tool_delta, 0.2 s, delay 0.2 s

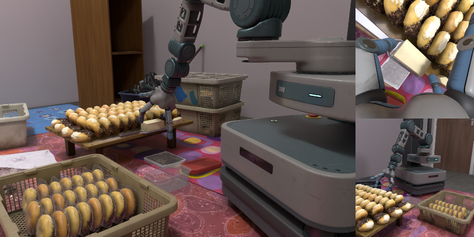R -102 283 1231, -38 81 45, 77 0 64, 104, tips 0 -62 157, 123 0 139, 0 62 157, -123 0 139. Camera 476, 0 23 97, 100 1 0

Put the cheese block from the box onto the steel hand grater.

R505501429500499500501t500499500i501500500m500501500r500500500
